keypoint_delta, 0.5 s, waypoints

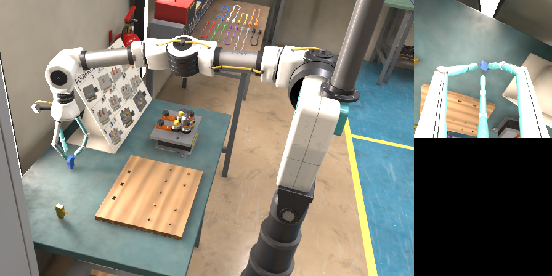R -349 846 1051, 1 100 0, 34 0 94, 29, tips 0 -21 199, 18 10 199, -18 10 199. Camera 918, 7 57 82, 99 -12 0

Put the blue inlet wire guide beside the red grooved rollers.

R501522501498500496500500505t500500500i500500500m500500500
